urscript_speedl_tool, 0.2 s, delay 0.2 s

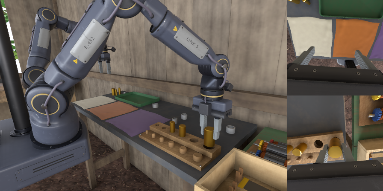R 205 279 508, 0 100 0, 61 0 -79, 35. L -271 125 1150, 0 100 0, 62 0 -79, 110. Base. Camera 359, -2 26 97, 100 6 0

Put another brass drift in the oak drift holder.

speedl(in_tool([-0.002, 0.000, 0.023, 0.00, 0.00, 0.00]), a=5) # right
rq_move(191) # right
speedl(in_tool([0.000, 0.000, 0.000, 0.00, 0.00, 0.00]), a=5) # left
rq_move(0) # left
set_base([0.000, 0.000, 0.00])
